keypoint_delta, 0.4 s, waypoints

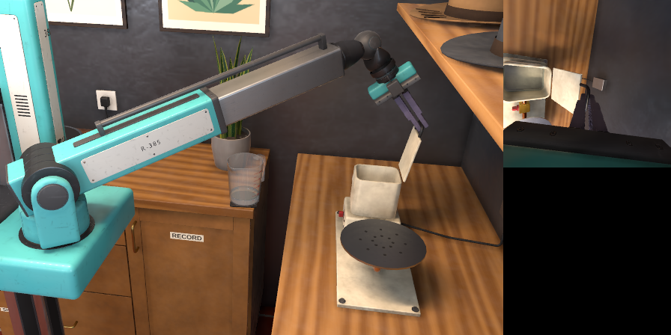R 477 486 1253, 63 77 -9, 76 -64 -11, 8. Camera 848, 1 45 89, 100 -3 0

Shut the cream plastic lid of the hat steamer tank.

R442501507507494500500500502
